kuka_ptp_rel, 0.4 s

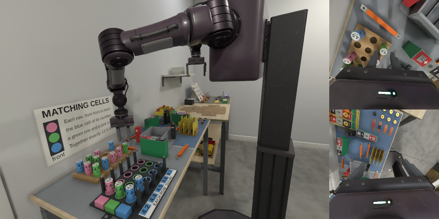R joints 161 61 -146 123 -85 29 -168, 380 -320 404, 0 0 -100, -82 -57 0, 110. L joints 77 41 -104 76 -67 -4 78, 522 261 98, 0 0 -100, -74 -68 0, 35. Torso joints 854. Base. Camera -94 710 407, 59 -78 -22, -80 -59 -5

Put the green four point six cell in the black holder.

R: PTP_REL {A1 0.04, A2 0.03, A3 0.01, A4 0.05, A5 -0.03, A6 0.00, A7 0.02}
L: PTP_REL {A1 -2.75, A2 -1.79, A3 -0.56, A4 -3.72, A5 2.82, A6 -0.23, A7 -1.73}
